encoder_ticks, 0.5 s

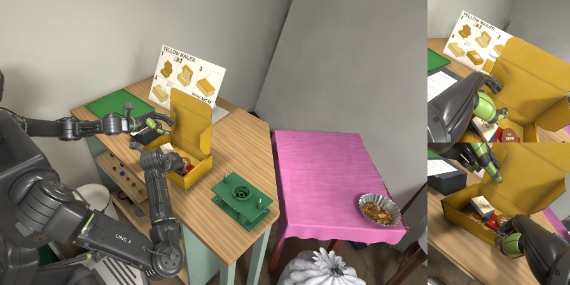R joints 35 44 -41 126 39 -79 52, 442 -132 60, -1 22 -98, 99 16 2, 0, tips 16 48 122, 20 60 124, 4 60 123, -12 58 121, -28 60 109. L joints 47 17 -59 114 -4 -84 127, 543 -26 161, 56 -66 -51, -76 -65 0, 43, tips 15 -18 124, 24 -78 126, 6 -75 125, -10 -40 66, -22 -39 60. Torso joints 389. Base. Camera 20 -778 883, 54 52 -67, 69 -72 0
2441,2547,1581,3480,2490,1148,2634,0,16,48,122,20,60,124,4,60,123,-12,58,121,-28,60,109,2586,2242,1376,3346,2008,1098,3492,43,15,-18,124,24,-78,126,6,-75,125,-10,-40,66,-22,-39,60,389,0,0,2048

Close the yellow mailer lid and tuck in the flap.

2436,2546,1576,3474,2488,1150,2634,0,19,69,111,20,46,119,4,56,122,-12,55,120,-28,60,109,2535,2387,1391,3515,2106,1183,3444,42,15,-19,124,24,-76,125,6,-75,125,-10,-40,66,-21,-39,60,389,0,0,2048
